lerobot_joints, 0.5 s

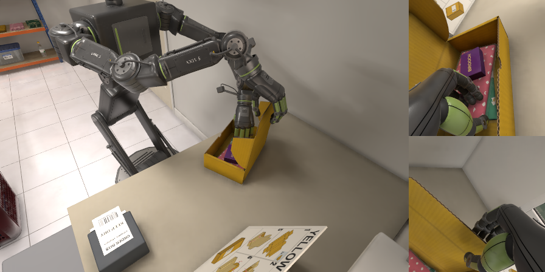R joints 84 0 -53 45 44 -73 20, 695 -8 1076, 4 0 -100, 96 28 4, 30, tips 15 24 124, 21 69 125, 4 70 125, -12 70 121, -27 73 109. L joints 65 31 -79 75 83 -48 -17, 563 87 842, -4 -2 -100, -57 82 1, 25, tips 15 -27 124, 21 -67 125, 4 -67 125, -13 -68 122, -28 -70 109. Torso joints 440. Base. Camera 872 -531 1460, -46 58 -67, 79 62 0
{"right_j1.pos": 83.9, "right_j2.pos": 0.4, "right_j3.pos": -53.0, "right_j4.pos": 44.8, "right_j5.pos": 44.1, "right_j6.pos": -73.3, "right_j7.pos": 20.0, "right_grip.pos": 31, "right_thumb_x.pos": 15.3, "right_thumb_y.pos": 24.4, "right_thumb_z.pos": 124.4, "right_index_x.pos": 20.8, "right_index_y.pos": 69.1, "right_index_z.pos": 125.4, "right_middle_x.pos": 4.3, "right_middle_y.pos": 69.6, "right_middle_z.pos": 125.2, "right_ring_x.pos": -12.4, "right_ring_y.pos": 70.4, "right_ring_z.pos": 121.3, "right_little_x.pos": -27.4, "right_little_y.pos": 73.3, "right_little_z.pos": 109.4, "left_j1.pos": 65.2, "left_j2.pos": 31.2, "left_j3.pos": -78.9, "left_j4.pos": 74.7, "left_j5.pos": 82.8, "left_j6.pos": -47.6, "left_j7.pos": -17.1, "left_grip.pos": 26, "left_thumb_x.pos": 14.9, "left_thumb_y.pos": -26.7, "left_thumb_z.pos": 124.2, "left_index_x.pos": 21.4, "left_index_y.pos": -66.9, "left_index_z.pos": 125.3, "left_middle_x.pos": 4.2, "left_middle_y.pos": -67.3, "left_middle_z.pos": 124.9, "left_ring_x.pos": -12.6, "left_ring_y.pos": -67.6, "left_ring_z.pos": 121.7, "left_little_x.pos": -27.9, "left_little_y.pos": -69.7, "left_little_z.pos": 109.2, "t1.pos": 439.6, "forward.pos": 0.0, "left.pos": 0.0, "turn_left.pos": 0.0}

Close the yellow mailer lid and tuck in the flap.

{"right_j1.pos": 84.0, "right_j2.pos": 0.1, "right_j3.pos": -53.0, "right_j4.pos": 44.1, "right_j5.pos": 44.2, "right_j6.pos": -73.1, "right_j7.pos": 19.7, "right_grip.pos": 15, "right_thumb_x.pos": 15.4, "right_thumb_y.pos": 31.7, "right_thumb_z.pos": 124.4, "right_index_x.pos": 20.8, "right_index_y.pos": 59.4, "right_index_z.pos": 125.5, "right_middle_x.pos": 4.3, "right_middle_y.pos": 59.9, "right_middle_z.pos": 125.3, "right_ring_x.pos": -12.4, "right_ring_y.pos": 62.7, "right_ring_z.pos": 121.3, "right_little_x.pos": -27.4, "right_little_y.pos": 63.6, "right_little_z.pos": 109.4, "left_j1.pos": 64.5, "left_j2.pos": 30.6, "left_j3.pos": -79.4, "left_j4.pos": 72.9, "left_j5.pos": 83.3, "left_j6.pos": -48.3, "left_j7.pos": -17.9, "left_grip.pos": 33, "left_thumb_x.pos": 14.5, "left_thumb_y.pos": -27.2, "left_thumb_z.pos": 124.5, "left_index_x.pos": 21.3, "left_index_y.pos": -67.0, "left_index_z.pos": 125.7, "left_middle_x.pos": 3.1, "left_middle_y.pos": -78.5, "left_middle_z.pos": 130.4, "left_ring_x.pos": -12.7, "left_ring_y.pos": -67.6, "left_ring_z.pos": 121.8, "left_little_x.pos": -27.8, "left_little_y.pos": -69.5, "left_little_z.pos": 109.2, "t1.pos": 439.2, "forward.pos": 0.0, "left.pos": -0.1, "turn_left.pos": 0.0}
